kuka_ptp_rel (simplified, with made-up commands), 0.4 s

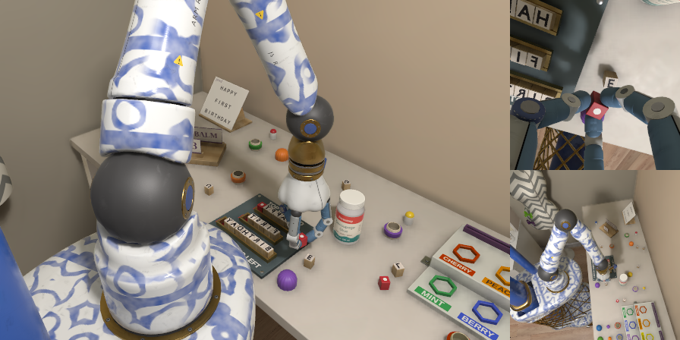R joints -16 32 -40 139 54 25 50, 342 -105 802, 0 -1 -100, -50 -87 1, 13, tips 0 -13 145, 14 6 146, -14 6 146. Torso joints 508. Base. Camera -235 -273 1361, 75 34 -56, 42 -91 0

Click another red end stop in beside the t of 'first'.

PTP_REL {A1 -17.83, A2 2.32, A3 0.65, A4 -5.25, A5 -3.56, A6 2.59, A7 17.16}
GRIP(0.0)
